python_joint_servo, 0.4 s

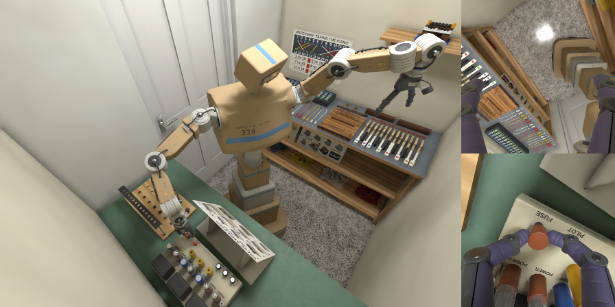R joints 74 63 -101 77 -64 -1 48, 348 -510 96, 0 0 -100, 57 82 0, 18, tips 0 -17 145, 0 17 145. L joints 148 2 147 45 -45 113 -162, 387 437 647, 0 0 -100, 0 -100 0, 126, tips 0 75 146, 0 -74 147. Torso joints 627. Base. Camera 880 -359 1227, -65 16 -74, 31 95 -7
right.servo_j([1.292, 1.107, -1.762, 1.340, -1.112, -0.023, 0.846])
right.gripper.move(0.018)
right.move_thumb(0.000, -0.017, 0.145)
right.move_index(0.000, 0.017, 0.145)
left.servo_j([2.587, 0.029, 2.557, 0.783, -0.779, 1.969, -2.832])
left.gripper.move(0.126)
left.move_thumb(0.000, 0.075, 0.146)
left.move_index(0.000, -0.074, 0.147)
torso.move(0.627)
base.move(0.000, 0.000, 0.000)

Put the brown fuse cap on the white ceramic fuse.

right.servo_j([1.211, 1.104, -1.644, 1.313, -1.142, -0.058, 1.681])
right.gripper.move(0.003)
right.move_thumb(0.000, 0.004, 0.135)
right.move_index(0.000, -0.014, 0.130)
left.servo_j([2.588, 0.028, 2.562, 0.790, -0.786, 1.963, -2.836])
torso.move(0.628)
